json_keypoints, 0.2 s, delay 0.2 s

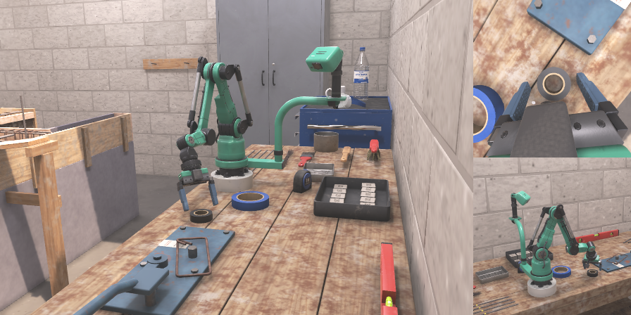R 316 10 45, 36 35 -86, 70 -71 0, 76. Camera 1389 452 446, -93 -29 -23, -29 96 -2
{"arm": {"points": [273.5, -32.0, 148.9, 282.6, 44.4, 45.1, 349.9, -23.5, 45.1]}}

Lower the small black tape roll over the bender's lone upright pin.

{"arm": {"points": [273.7, -31.7, 129.7, 282.7, 44.6, 26.0, 350.0, -23.3, 25.8]}}
